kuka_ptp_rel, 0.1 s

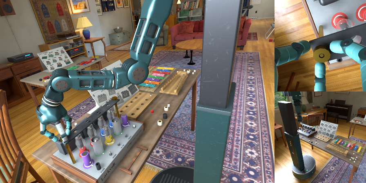R joints -52 20 85 -9 -66 -167, 384 371 209, 0 0 -100, -76 -65 0, 36, tips 0 -26 152, 23 13 152, -23 13 152. Torso joints 842. Base. Camera -170 627 627, 50 -74 -45, -86 -50 -12

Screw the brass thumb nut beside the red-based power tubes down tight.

GRIP(34.2)
SET_thumb({thumb_x 0.0, thumb_y 2.5, thumb_z 0.0})
SET_index({index_x -1.3, index_y -1.2, index_z 0.0})
SET_middle({middle_x 2.6, middle_y -1.3, middle_z 0.6})
